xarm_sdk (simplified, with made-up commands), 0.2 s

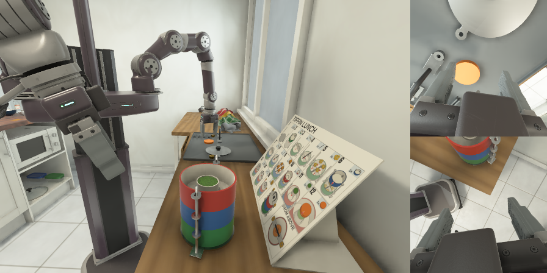R 536 -69 1117, 3 36 -93, 100 -9 0, 94. L 56 547 936, -3 0 -100, -21 -98 0, 74. Base. Camera 872 -117 1250, -75 59 -30, 61 79 1
right.set_servo_cartesian([535.7, -69.1, 1117.0, -179.7, -21.1, 84.7])
right.set_gripper_position(850)
left.set_servo_cartesian([56.0, 546.9, 935.6, 179.7, 1.5, -12.0])
left.set_gripper_position(665)
base.move(0.0, 0.0, 0.0)

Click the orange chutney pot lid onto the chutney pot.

right.set_servo_cartesian([536.1, -70.7, 1118.8, -179.8, -21.2, 84.7])
left.set_servo_cartesian([25.1, 572.9, 928.9, 180.0, 0.0, -12.0])
base.move(0.1, 0.0, 0.0)
